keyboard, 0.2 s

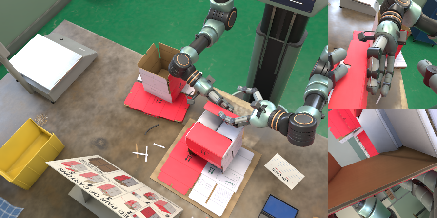R 120 934 542, 69 36 -63, 6 84 54, 37, tips 0 -28 146, 12 26 146, -12 27 146. L 127 852 519, -68 35 64, 59 -26 77, 90, tips 0 54 146, 12 -52 147, -12 -53 146. Base. Camera 1151, -10 85 51, 99 12 0

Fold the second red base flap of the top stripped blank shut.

R> a2 s4 i4 e2 l4 L> a6 f9 s8 x1
